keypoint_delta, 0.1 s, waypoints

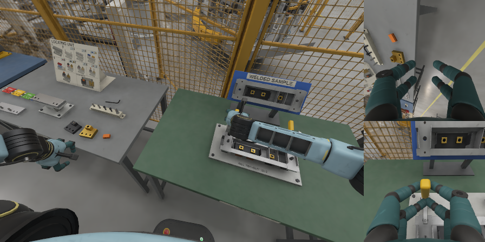R 251 508 446, 26 60 75, 95 0 -32, 11, tips 18 -12 130, 19 16 130, -19 8 128, -19 -1 125. L -457 514 245, -26 91 31, -19 27 -94, 32, tips 19 24 131, 19 -24 131, -19 -24 131, -19 24 131. Base. Camera 1505, 0 78 63, 100 0 0

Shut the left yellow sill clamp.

R500499494512500497491500504t500525486i500463476m500470478r500521484 L498501501501500499501500499i500500500m500501499r500500499 B500500500
